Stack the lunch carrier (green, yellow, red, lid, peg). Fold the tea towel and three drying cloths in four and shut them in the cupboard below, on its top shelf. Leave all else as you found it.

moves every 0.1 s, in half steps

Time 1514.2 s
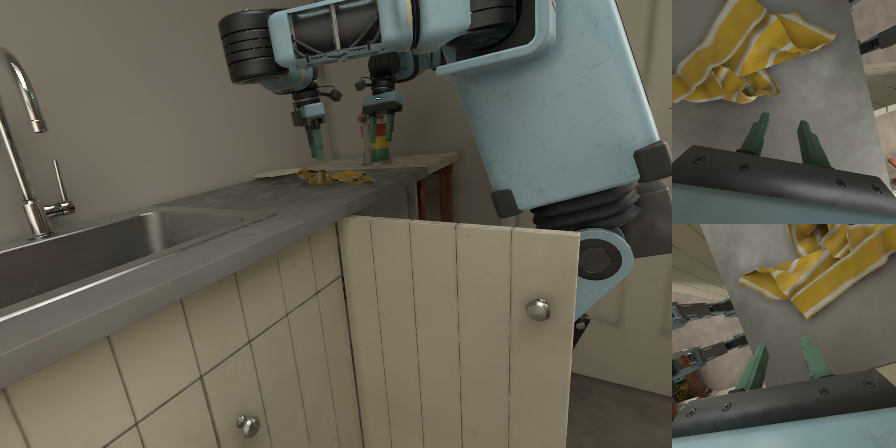C515 R531512514484597482425500566046e599451573 L487518481506600504526502404040e471466402

L509504510495528511500e503486528
L509506510495528511500
L509506510498530514500
L507506509502530516500
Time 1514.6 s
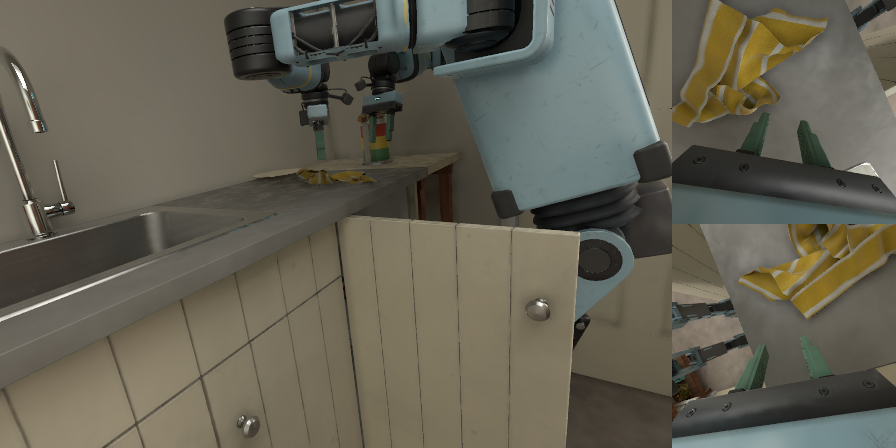C515 R531512514484597482425500566046e599452573 L489519483496600501504501400040e472464407

L504508506504528515500
L503510503504528515500
L503512503504528517500
L502510505504528517500
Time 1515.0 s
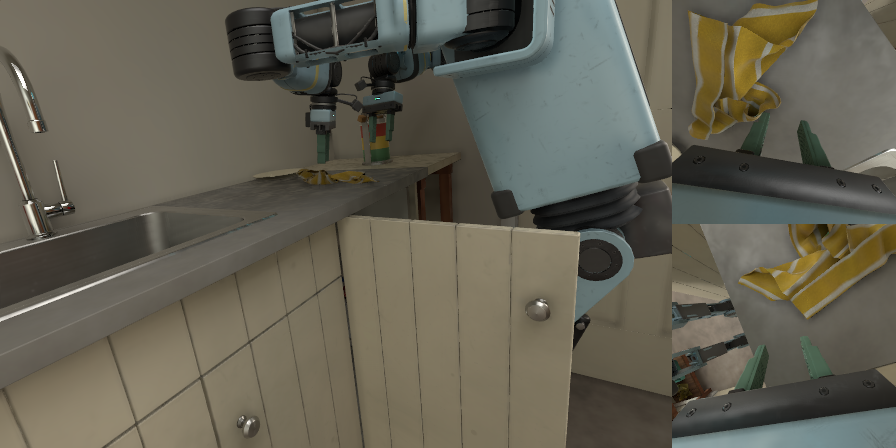C515 R531512514484597482425500566046e599452573 L490521484485599506482504402040e472464408

L504510506504528515500
L504510506506530516500
L504510506506530516500
L504510506504528515500
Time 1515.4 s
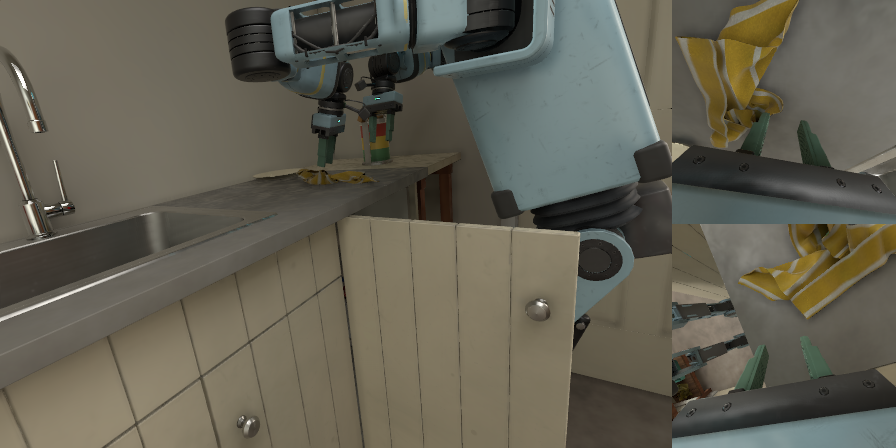C515 R531512514484597482425500566046e599452573 L490523486476596515460504408040e472464407

L504510506504528515500
L504508506504528517500
L504508506504526515500e501494498
L504506506503522512500
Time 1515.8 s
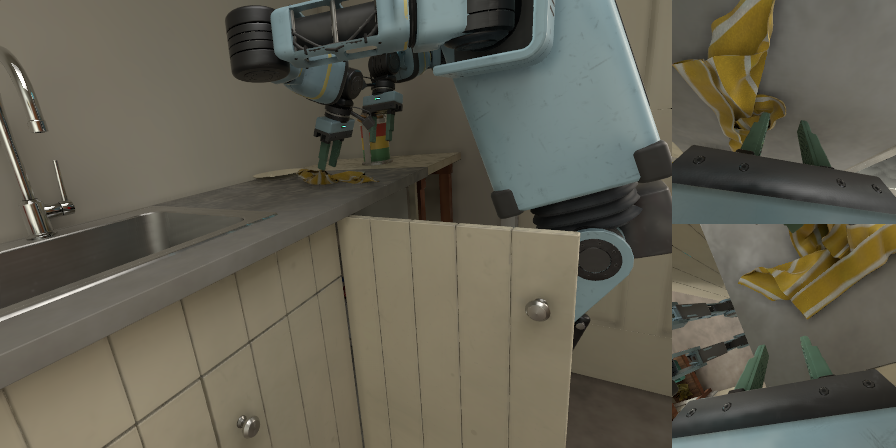C515 R531512514484597482425500566046e599452573 L491525487469592523442501418040e472464407

L501504503503516508500
L502504501502510505500
hold
hold
hold
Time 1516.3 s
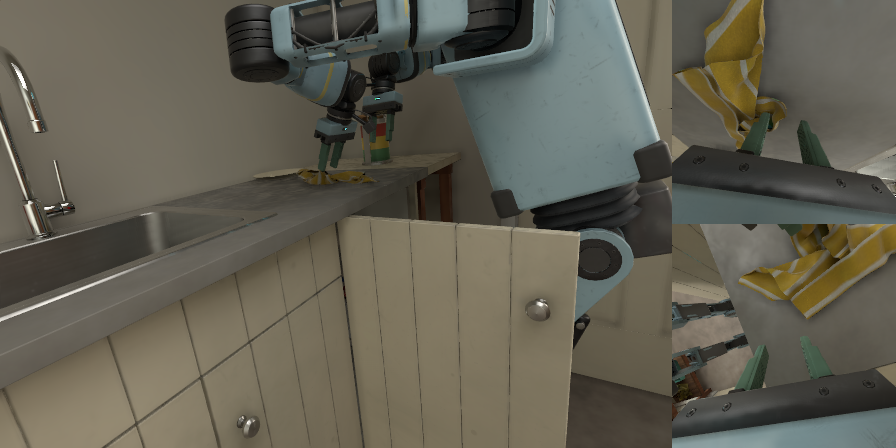C515 R531512514484597482425500566046e599451573 L492526487467591527437500422040e472464406

L499504502
L498508504
L496518505
L495528507
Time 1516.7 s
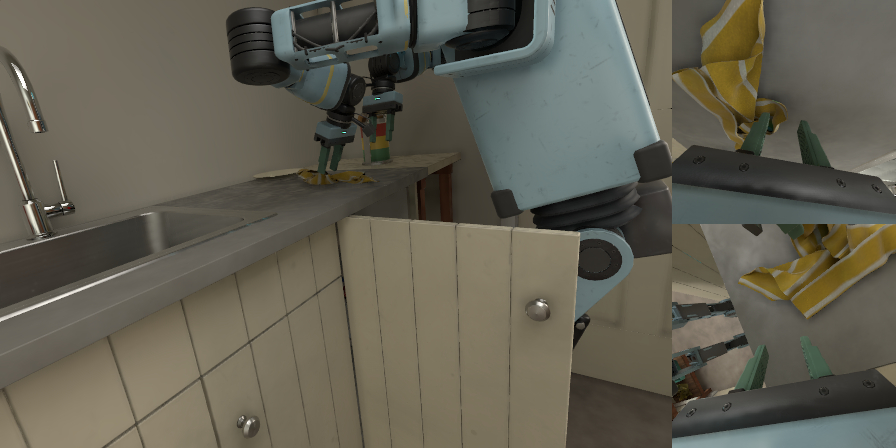C515 R531512514484597482425500566046e599451573 L491529488467591527437500422040e472465407

L495532507
L492530508500500500492
L495522507
L498512504
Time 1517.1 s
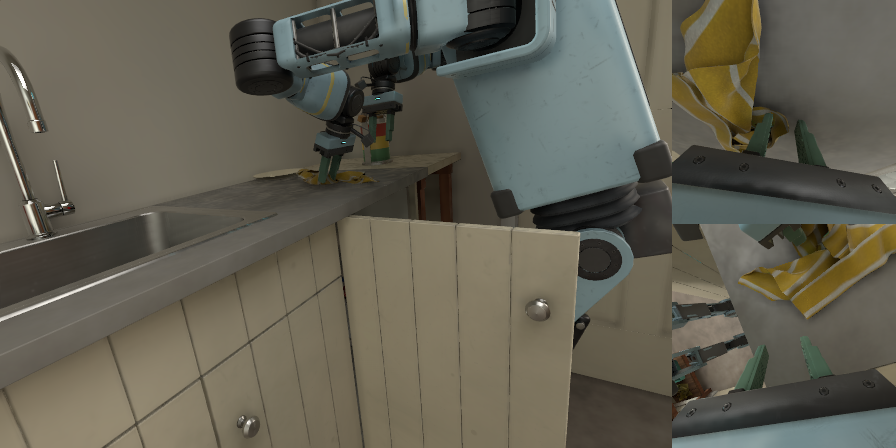C515 R531512514484597482425500566046e599451573 L490534490467591526437500422032e472469408

L499504502
hold
hold
L500500500500500500492
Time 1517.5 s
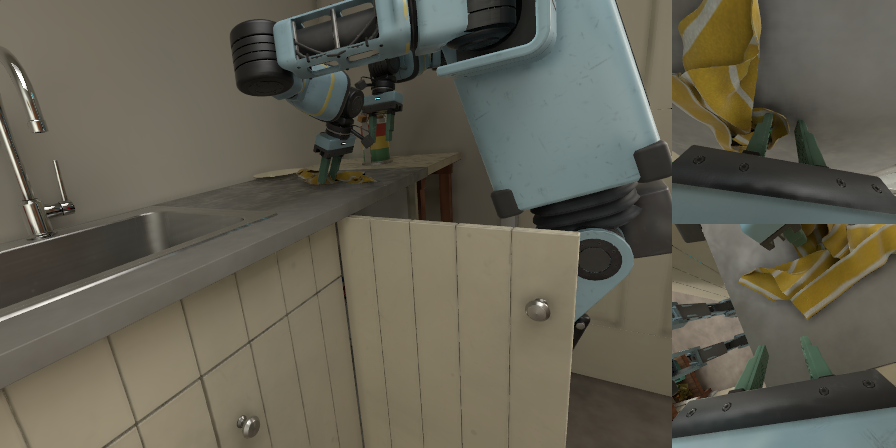C515 R531512514484597482425500566046e599451573 L490535490467591526437500422032e472469408

hold
hold
hold
L500500500500500500492
hold
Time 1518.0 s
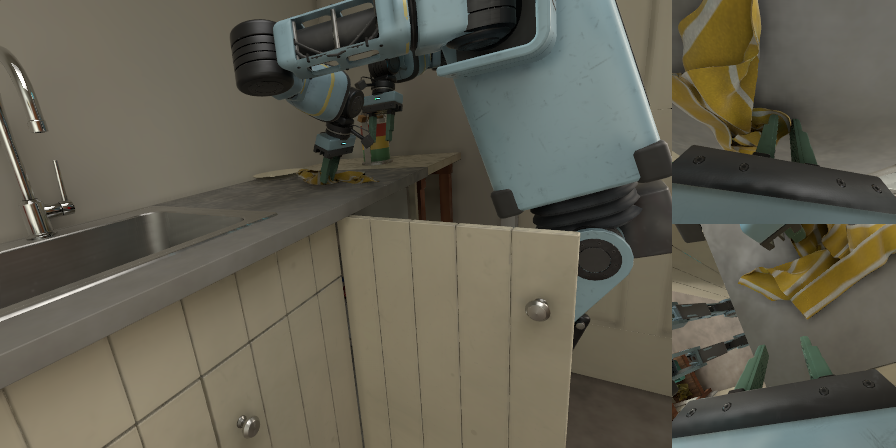C515 R531512514484597482425500566046e599451573 L490535490467591526437500422016e472469408

L500500500500500500492
hold
L500500500500500500503
hold
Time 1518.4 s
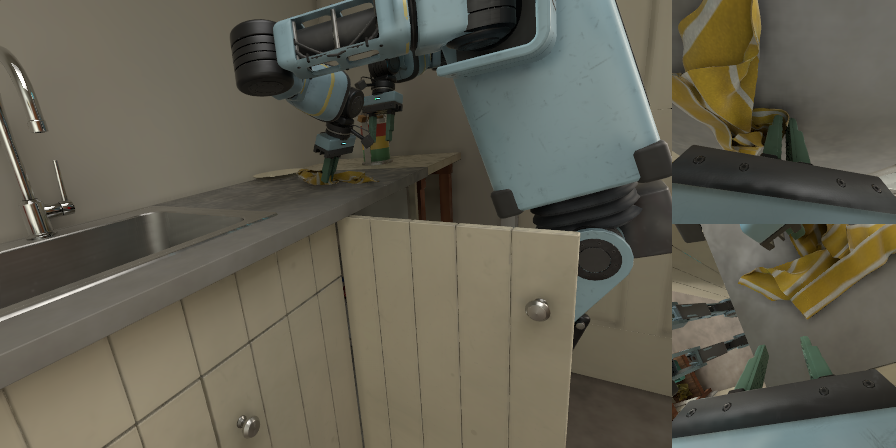C515 R531512514484597482425500566046e599451573 L490535490467591526437500422009e472469408

L500500500500500500495
hold
hold
hold
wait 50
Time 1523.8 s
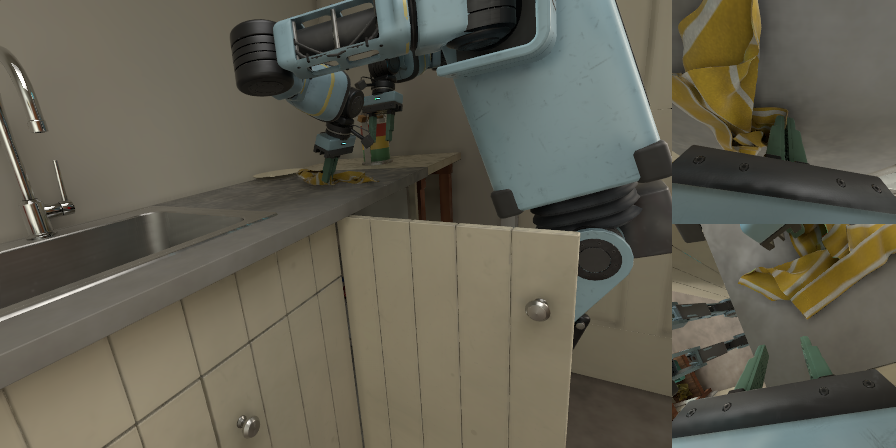C515 R531512514484597482425500566046e599451573 L490535490467591526437500422002e472469408

R500500500500502500500 L500498500
R499500497500506500500 L501494498
R500502496500512500500 L499488497
R499502493501518498500 L499484497
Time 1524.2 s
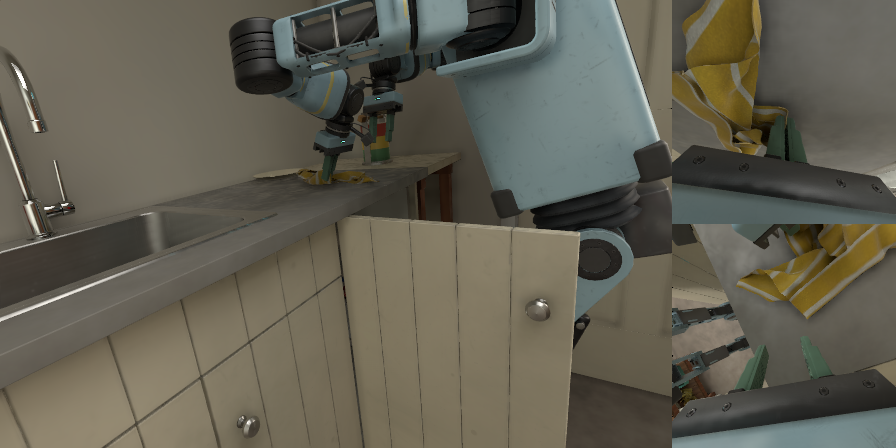C515 R531513514483597483429500571046e599451573 L490533489467591526437500422002e472468408

R499502493501524498500e488488493 L499480497
R497504492501526498500 L500478496
R498504490501528498500 L500478496499498497500
R498504490503528499500 L499480497499494497500
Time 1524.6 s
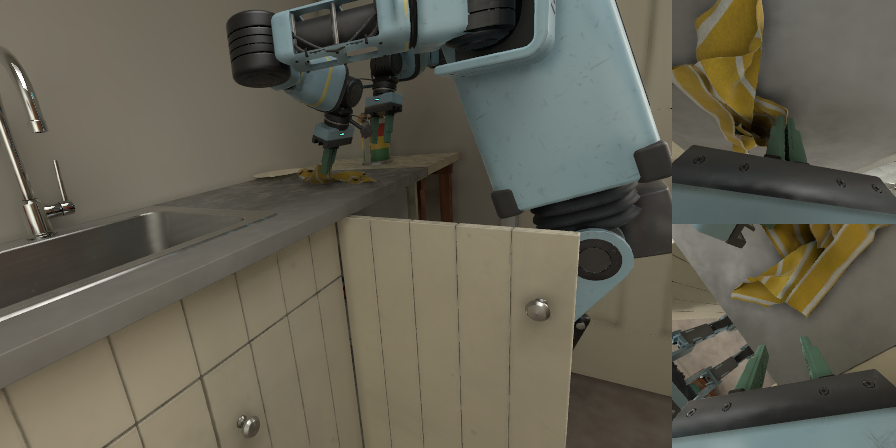C515 R530513512481597487445500584046e596449571 L490528489468591526438500422002e472466407

R498504490502530501500 L498486495497488492500
R496506490500532500500 L497490492497482488500
R495506487499532497500 L495492491496478485500
R495504487501532498500 L495494491494476482500
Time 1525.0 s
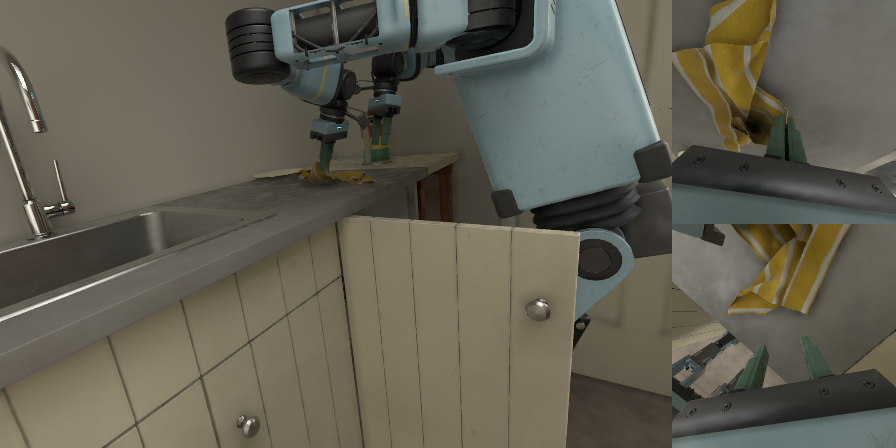C515 R530514509480598492466500594046e593449570 L489526487473595519450503414002e472465407

R495504487500532500500e479490489 L497494492493474482500
R497504488500532500500e481490490 L496494494493474482500
R497506488500532500500e479496489 L497494492494474482500
R495504487500532500500e476494485 L497492492494474482500
